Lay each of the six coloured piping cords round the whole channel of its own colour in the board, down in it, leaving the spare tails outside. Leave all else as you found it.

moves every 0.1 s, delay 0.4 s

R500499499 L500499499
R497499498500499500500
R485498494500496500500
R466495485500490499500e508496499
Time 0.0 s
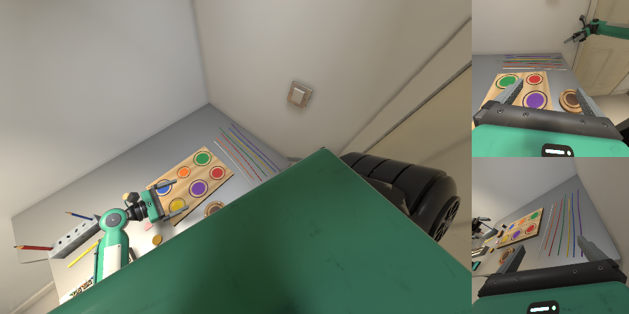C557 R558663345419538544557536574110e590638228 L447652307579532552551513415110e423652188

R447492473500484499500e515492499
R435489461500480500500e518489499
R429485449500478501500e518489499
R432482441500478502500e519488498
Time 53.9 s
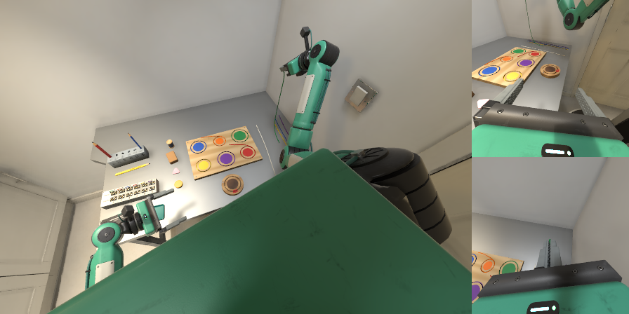C557 R555595434462558573581482556002e558632332 L446652296579532552551513415110e424650177

R504471476
R500473474500496500500
R496474473500493500500e513490508
R490480480500491500500e521491505
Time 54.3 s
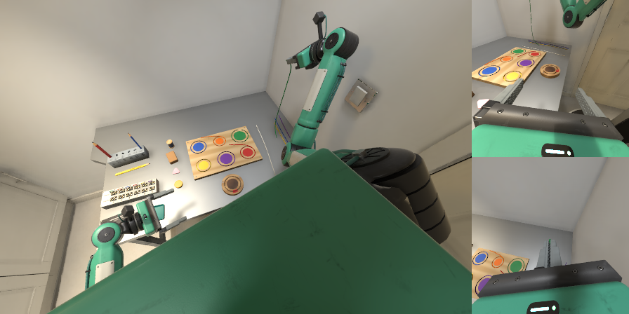C557 R557582423460555573580481558002e560630334 L446652296579532552551513415110e423650177

R484486488500489500500e522493503
R478494492500487501500e519495500
R473499492500485501500e517498497
R468501490500483500500e519498496
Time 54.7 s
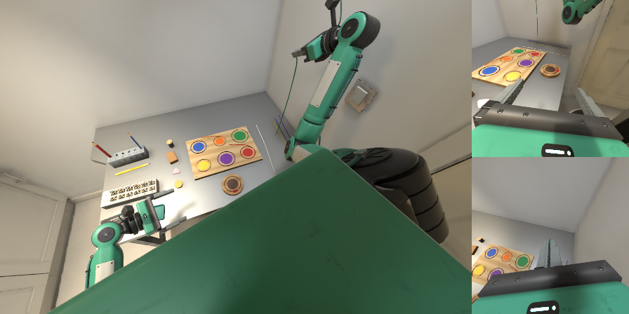C557 R557571412455554571576481562002e563626338 L446652296579532552551513415110e424650177

R464500488500481500500e522495497
R460500487500481500500e523493499
R458499487500481501500e522490501
R458499487500480501500e516489503
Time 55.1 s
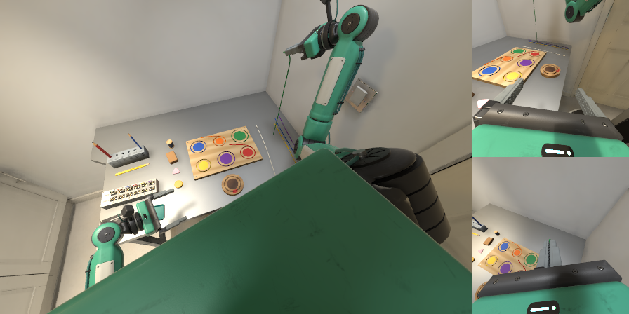C557 R547569409442554561562482576002e571623338 L446652296579532552551513415110e423650177

R462499488500480501500e510488506
R467499488500480500500e507488507
R472499489500482500500e500490509
R477498492500487501500e493494508
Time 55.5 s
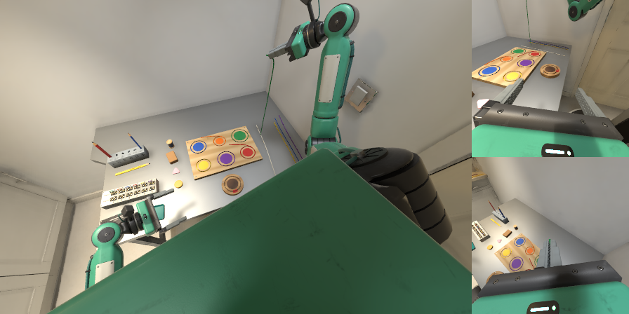C557 R530570405428555543540482590002e581620337 L446652296579532552551513415110e423650177

R481499494500493501500
R486498495
R489499497
R491503509
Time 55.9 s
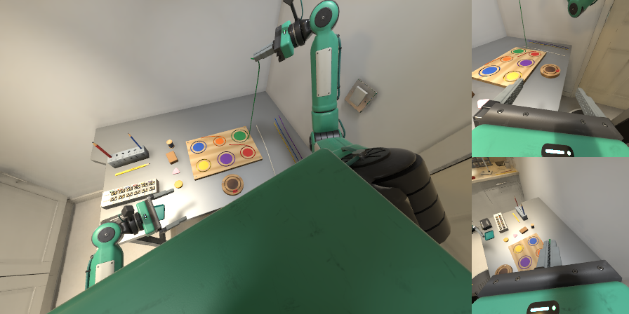C557 R517570401419555522514482597002e584616340 L446652296579532552551513415110e423650177

R492508521
R493511528
R496511530
R500510531
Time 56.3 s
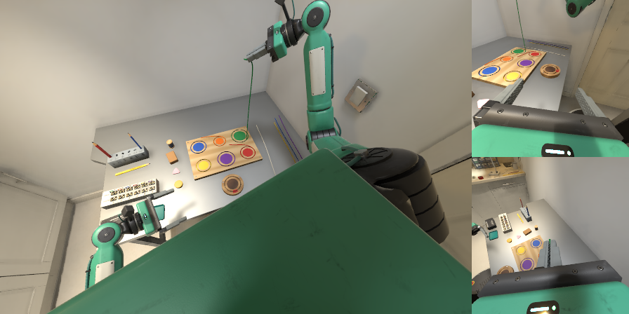C557 R511570401418554519511482598002e581615342 L446652296579532552551513415110e424650177

R504509533
R507508532
R508506530
R506502525
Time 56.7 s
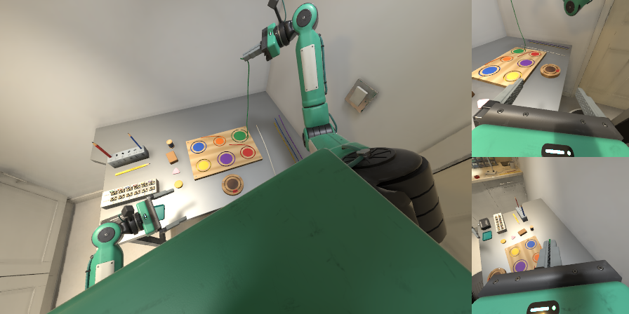C557 R509575413418554518510483598002e578614344 L446652296579532552551513415110e424650177

R503500519
R498498514
R493498511
R485498510
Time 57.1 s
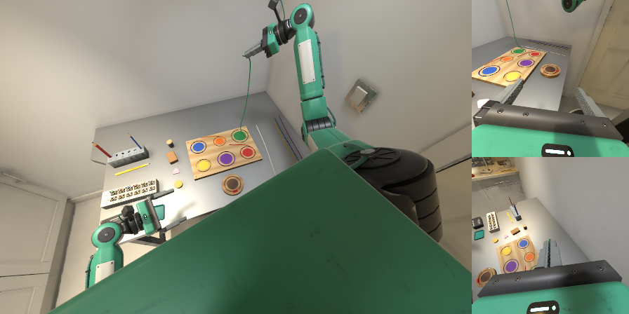C557 R512579428418554518510483598002e575608348 L446652296579532552551513415110e424650177

R479499508
R475500502
R473501494
R475500484
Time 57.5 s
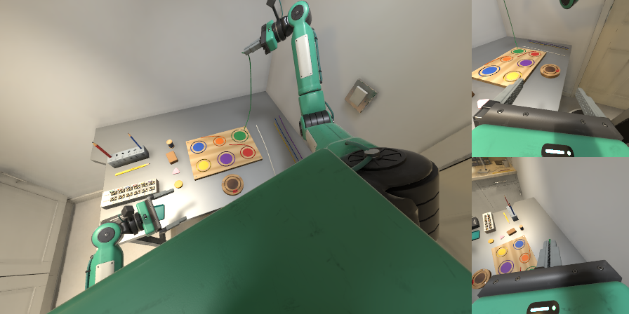C557 R510579433418554519511482598002e573606351 L446652296579532552551513415110e424650177

R477501476
R481501476
R483501482
R485501497
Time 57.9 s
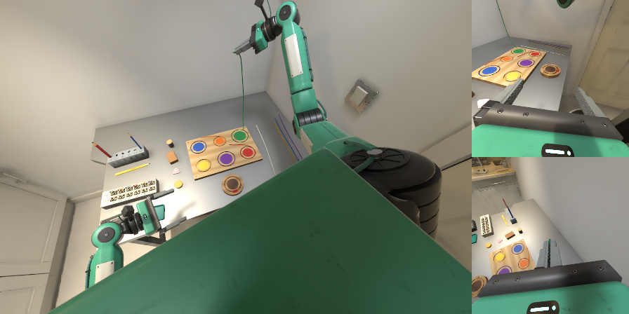C557 R500579434418555519511482598002e568605352 L446652296579532552551513415110e424650177

R486502509
R491501510
hold
hold
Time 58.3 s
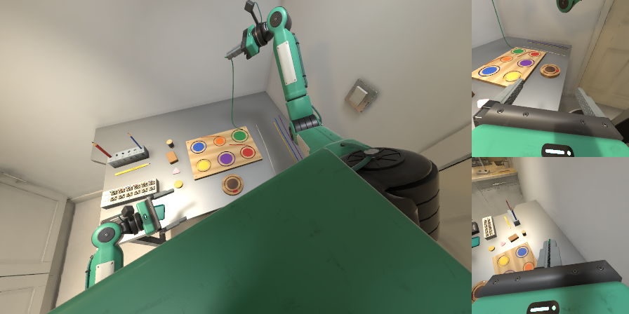C557 R492580426418555519511482598002e565610350 L446652296579532552551513415110e424650177

hold
hold
hold
hold
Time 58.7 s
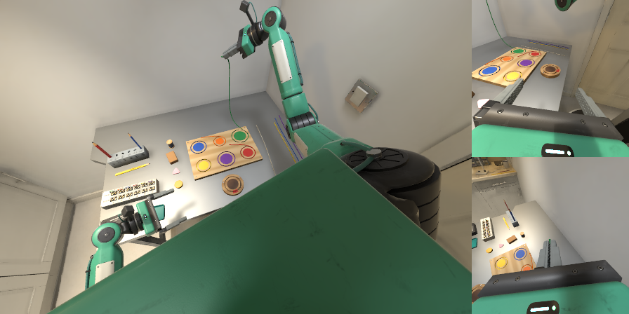C557 R489581430418555519511482598002e562608351 L446652296579532552551513415110e424650177

hold
hold
hold
hold
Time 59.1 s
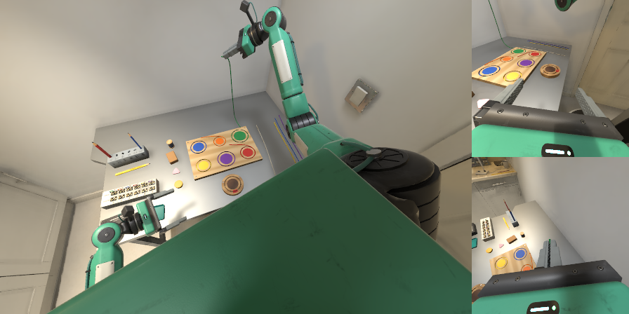C557 R489581430418555519511482598002e562608351 L446652296579532552551513415110e424650177

hold
hold
hold
hold
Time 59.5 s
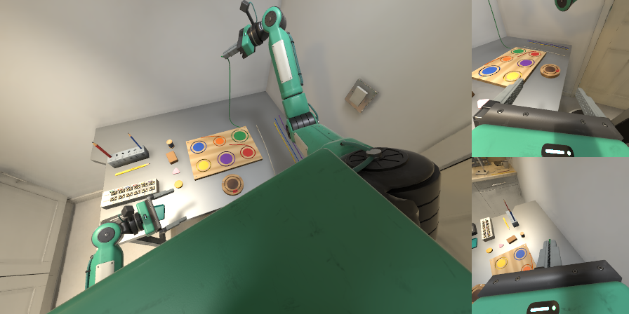C557 R489581430418554519511482598002e562608351 L446652296579532552551513415110e424650177

hold
hold
hold
hold
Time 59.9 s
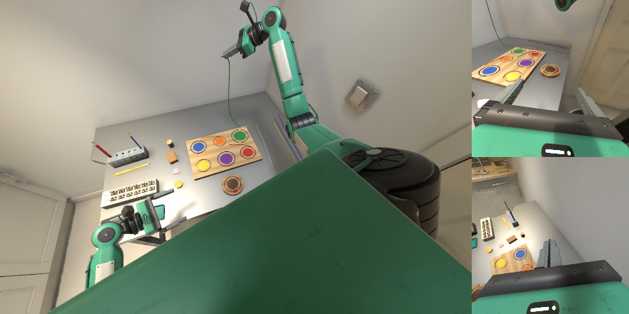C557 R489581430418554519511482598002e562608351 L446652296579532552551513415110e424650177

hold
hold
hold
hold
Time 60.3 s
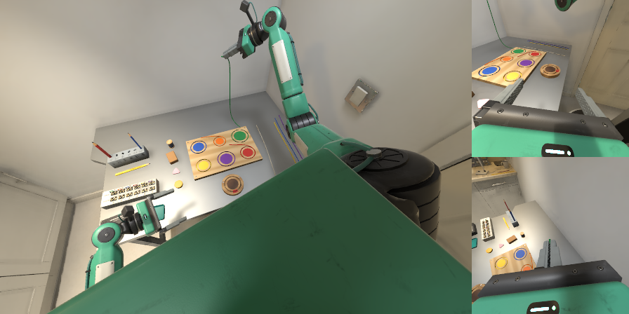C557 R489581430418554519511482598002e562608351 L446652296579532552551513415110e424650177

hold
hold
hold
hold
